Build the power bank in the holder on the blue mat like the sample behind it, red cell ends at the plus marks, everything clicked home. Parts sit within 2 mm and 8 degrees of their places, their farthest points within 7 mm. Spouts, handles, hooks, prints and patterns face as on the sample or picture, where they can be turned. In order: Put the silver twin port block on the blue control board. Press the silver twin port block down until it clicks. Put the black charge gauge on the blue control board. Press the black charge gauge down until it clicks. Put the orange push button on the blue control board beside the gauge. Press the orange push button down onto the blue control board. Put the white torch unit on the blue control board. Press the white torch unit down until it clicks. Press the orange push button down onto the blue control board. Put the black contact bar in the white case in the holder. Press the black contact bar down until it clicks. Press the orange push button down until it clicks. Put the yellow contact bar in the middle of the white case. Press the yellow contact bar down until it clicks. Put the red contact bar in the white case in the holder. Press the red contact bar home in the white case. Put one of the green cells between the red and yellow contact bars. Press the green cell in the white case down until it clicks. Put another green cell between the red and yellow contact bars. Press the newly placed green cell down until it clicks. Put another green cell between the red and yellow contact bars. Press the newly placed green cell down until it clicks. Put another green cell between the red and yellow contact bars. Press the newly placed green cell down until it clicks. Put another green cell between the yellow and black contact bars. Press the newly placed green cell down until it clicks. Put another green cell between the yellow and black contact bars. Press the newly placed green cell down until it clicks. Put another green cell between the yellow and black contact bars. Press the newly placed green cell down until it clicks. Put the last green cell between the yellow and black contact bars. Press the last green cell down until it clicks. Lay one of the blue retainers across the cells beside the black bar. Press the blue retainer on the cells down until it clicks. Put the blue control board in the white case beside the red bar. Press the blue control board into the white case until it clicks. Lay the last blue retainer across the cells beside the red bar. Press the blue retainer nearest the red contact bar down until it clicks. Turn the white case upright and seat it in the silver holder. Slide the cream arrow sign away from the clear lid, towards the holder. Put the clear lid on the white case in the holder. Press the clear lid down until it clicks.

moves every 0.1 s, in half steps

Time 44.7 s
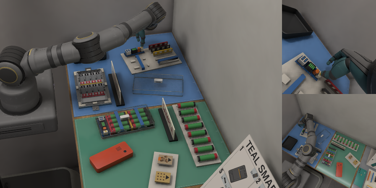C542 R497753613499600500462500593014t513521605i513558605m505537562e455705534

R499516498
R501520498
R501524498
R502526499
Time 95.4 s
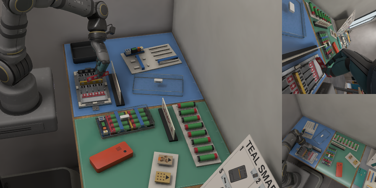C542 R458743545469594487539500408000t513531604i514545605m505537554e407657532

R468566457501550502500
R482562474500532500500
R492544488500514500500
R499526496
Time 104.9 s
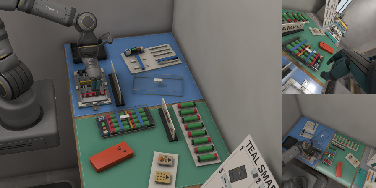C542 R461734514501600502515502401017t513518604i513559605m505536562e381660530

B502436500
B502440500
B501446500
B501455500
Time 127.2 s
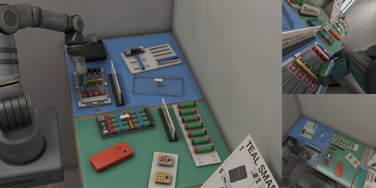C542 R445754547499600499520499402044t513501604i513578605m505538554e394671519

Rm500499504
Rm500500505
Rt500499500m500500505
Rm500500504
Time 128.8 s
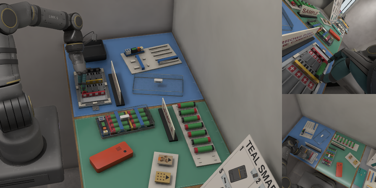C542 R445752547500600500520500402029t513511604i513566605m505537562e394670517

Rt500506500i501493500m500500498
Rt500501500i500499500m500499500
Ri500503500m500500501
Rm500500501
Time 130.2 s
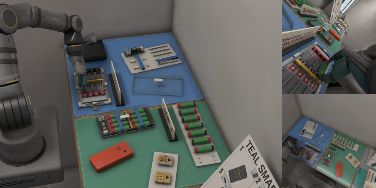C542 R445754547500600499520499402028t513511604i513566604m505537562e394671519

hold
Rt500502500
R500524500
hold
R500520500
R500496500i501501502
R507470494503496503500t501499501i501505502
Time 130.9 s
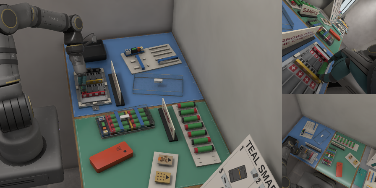C542 R445754547500600499520499402027t512512604i512567605m505537562e394671519

R536454473502484501500t501491501i501511501
R566446449502470501500t500486500i500514499
R593456433502460501500t500488500i500510499
R601464426500456500500t500492499
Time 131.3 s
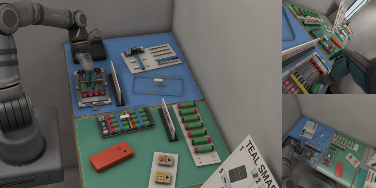C542 R455746540499600500535501406046t513500605i513581606m505537562e398664510

R605470425499454498500
R606472422499452498500
R608472422500452500500
R608476422500452500500
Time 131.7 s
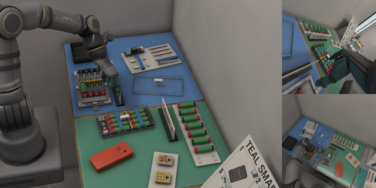C542 R474740526499600500561501420050t513497604i513582606m505537562e404658498

R608486422499452498500
R608498422499452498500
R610504421499452498500
R610508421499452498500
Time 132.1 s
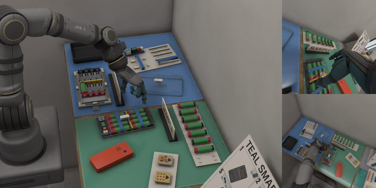C542 R493739512499600500582501442050t513497604i513582606m505537562e409657491

R610508421501452498500
R610508421501452498500
R608508422501452498500
R604508423499454498500
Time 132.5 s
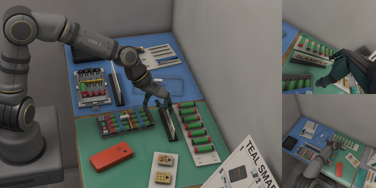C542 R512741498499600500595501470050t513497604i513582606m505537562e418659493

R603508425499456498500
R601508426501456498500
R603516425502456499500
R602526423504456499500
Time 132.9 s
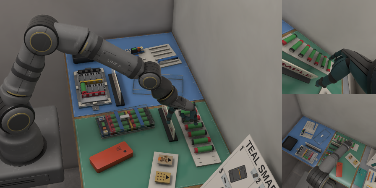C542 R528742487499600499600501494050t513497604i513582606m505537562e433663486

R591538435504460499500
R571546450503468497500
R543542470503480497500
R519530486
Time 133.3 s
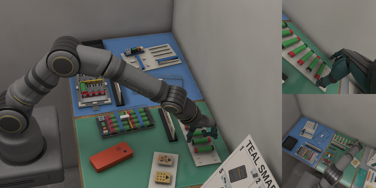C542 R544750475500600500598500518050t513497604i513582606m505537562e447672475

R505516496
R500508500500500500500
hold
hold
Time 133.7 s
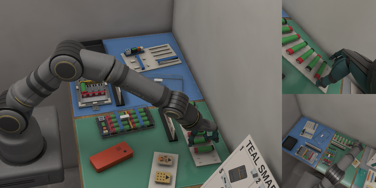C542 R545752475500600500598500519050t513497604i513582606m505537562e449673474

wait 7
R502502499
R504506501500498500500
R504512501
R502518499
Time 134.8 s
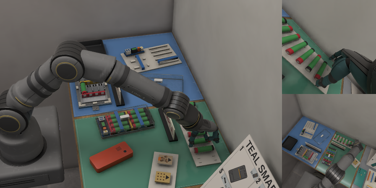C542 R545753475500600500598500520050t513497604i513582606m505537562e449674474

R499520498
R499520498t500504500i500498500
R500516500t500509500i500492500
R500512500t500511500i500489500
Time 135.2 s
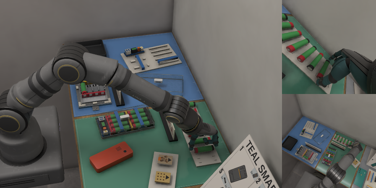C542 R545756475500600500598500520047t513499604i513580606m505537562e450675473

Rt500505500i500491499
Rt500502500i500501500
Rt500506501i500497501m500500498
Rt500507501i500495501m500500497
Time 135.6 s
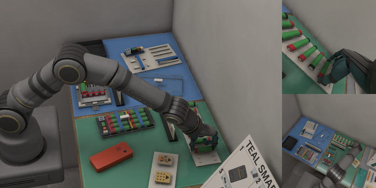C542 R545757475500600500598500520040t513504605i513576606m505537561e451675473

Rt500507500i500493500
Rm500500497
hold
R502496499m500500497
R502472499
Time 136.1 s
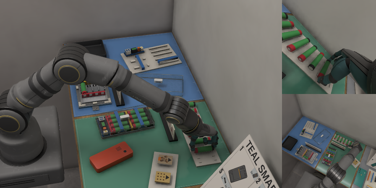C542 R545757475500600500598500520039t513504604i513576605m505537557e451675473

R497446503500498500500
R473428521500488500500m500500498e460462514
R446426541500474500500
R422434561500462500500
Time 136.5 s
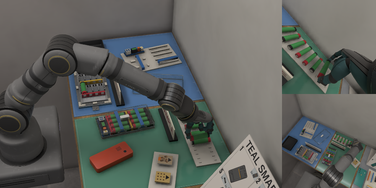C542 R539745480500600500595500530039t513504604i513576605m505537555e445669475

R409448571500456500500
R401466575500454500500
R397480581501452502500
R396488579501450502500
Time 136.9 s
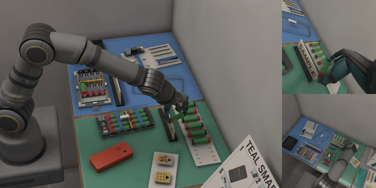C542 R521739494501600500583500556039t513504604i513576605m505537555e431661475

R395492581501448502500
R396492579501450502500
R395492581501450502500
R395492581501450502500
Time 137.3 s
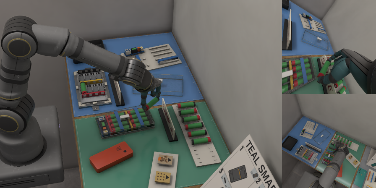C542 R502737508501600500562500579039t513504604i513576605m505537555e420657477

R395492581501448502500
R397492581501448502500
R397492581501450502500
R397494581501450502500
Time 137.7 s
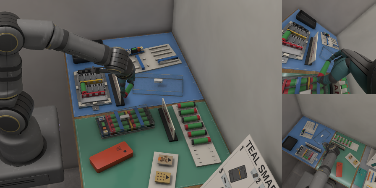C542 R483736523500600500534500594039t513504604i513576605m505537555e410655479

R397500581501450502500
R398516578501450502500
R401532575501452502500
R405544574500454500500
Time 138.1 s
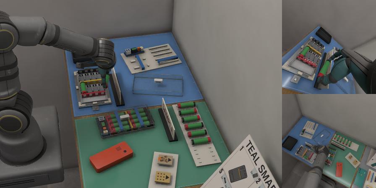C542 R464739538500600500503500600039t513504604i513576605m505537555e406655480

R408550569500456500500
R423550556502464501500
R443546540502474501500
R471534521501486502500
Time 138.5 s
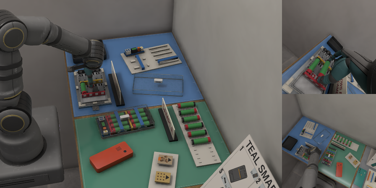C542 R452747547500600500483500598039t513504604i513576605m505537555e410655482

R488522508500494500500
R498510501
R501504498
hold
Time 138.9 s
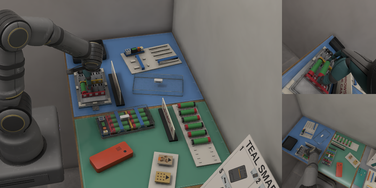C542 R450751548500600500480500598039t513504604i513576605m505537555e412656483

hold
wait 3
R501498496498500501500
R500498494496502499500
R500502494489502497500
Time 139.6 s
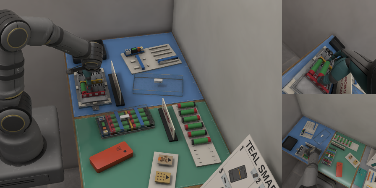C542 R450750548501600498481502598039t513504604i513576605m505537555e411656483

R501506498484502496500
R502508499487500498500
R502508499
R501504502
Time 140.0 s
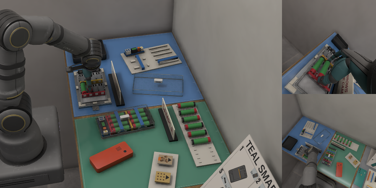C542 R450752547502600491481509598039t513504604i513576605m505537555e412656483

R499502504
R501500504502500499500
R501502502
R501504498506500500500
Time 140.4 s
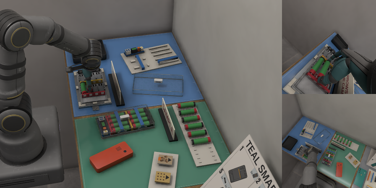C542 R450752548502600492481508598039t513504604i513576605m505537555e413656483

R501506498509500502500
R503508495509500502500
R503508495t500505500i501495500
R503506495502500501500t500502500i500498500
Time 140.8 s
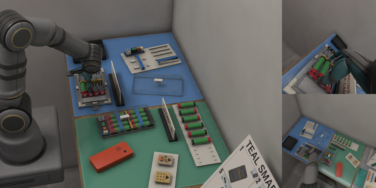C542 R450754548502600496481504598039t513504604i513576605m505537555e414656483

Rt500499500i500501500
Rt500499500i500501500
Rt500498500i500502500
Rt500497500i500502500
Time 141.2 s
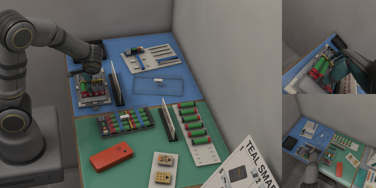C542 R450754548501600497481503598042t513502604i513578605m505537555e414656483

Rt500497500m500500501
Rm500500504
Rm500500505
Rm500500505
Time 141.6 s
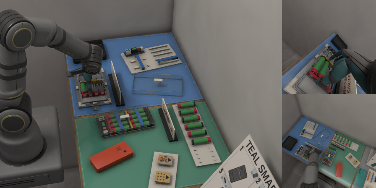C542 R450754548501600497481503598045t513500604i513579605m505537558e414656483

Rm500500504
hold
R502498499
R504490499504500501500
R506484500507498502500t500503500i500496500
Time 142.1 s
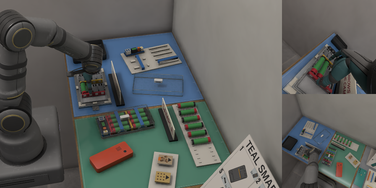C542 R450754548501600497481503598046t513500604i513579605m505537562e414656483

R506486498507498502500t500509500i500491500
R504492499t500506500i500498500
Rt500506500i500495500m500500499
Rt500501500i500497500m500500501
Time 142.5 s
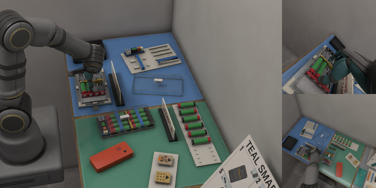C542 R451752548500600500480500598036t513507604i513573605m505537562e413656483

Rt500503500i500495500
Rt500503500i500495500
Rt500504500
Ri500497500m500500499
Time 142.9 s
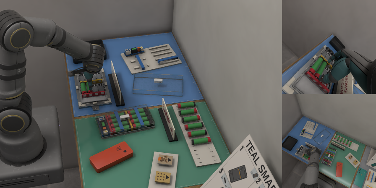C542 R451752548500600500480500598029t513510604i513567605m505537563e413656483

Rt500507500i500493500m500500497
Rt500501500i500499500m499500500
Ri500502500m500500501
hold
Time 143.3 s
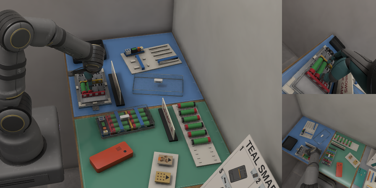C542 R451752548500600500480500598025t513513604i513565605m505537562e413656483

hold
hold
R500506500
R500512500
R500518500
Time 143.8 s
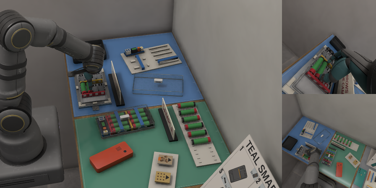C542 R451753548500600500480500598027t512512604i513566605m505537562e414656483

R501522498
R501522498
R501526498
hold
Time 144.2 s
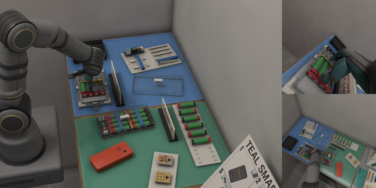C542 R451754548500600502480498598028t512511604i513566605m505537562e416656483

R501526498t501502500i500500501
hold
hold
R499500498i500499501
R505474496496502499500t500504500i500497501
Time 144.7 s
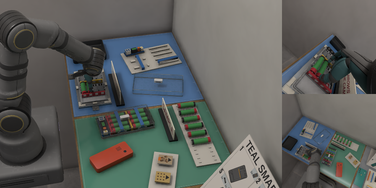C542 R451754548500600502480498598028t512512604i513567605m505537562e416656483

R526452482496512499500t500499501i500501501
R554436463498526501500t500490501i500510501
R578438445498538501500t500485500i500515500
R590448438500544500500t500487499i500512499
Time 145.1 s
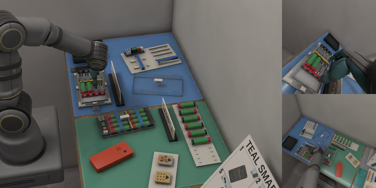C542 R459744543500600501493499600039t513504605i513575606m505537562e409655481

R597458433500546500500
R598470431500548500500
R602484430498548501500
R602498428498550501500
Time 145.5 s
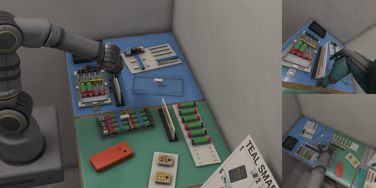C542 R476738530500600501523499597050t513497604i513581605m505537562e409655480

R604506427500550500500
R602508430499550498500
R604506429499550498500
R602506430499550498500
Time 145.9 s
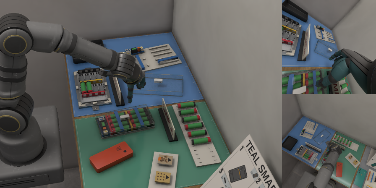C542 R495739517500600500553500585050t513497604i513581605m505537562e417656478

R602508428500550500500
R602508428500550500500
R604508427499550498500
R602508430499550498500
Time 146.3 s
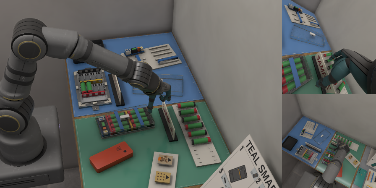C542 R512741506499600501574500567050t513497604i513581605m505537562e427659477

R602508430499550498500
R601510432498550501500
R601518432498550499500
R594528437499546498500
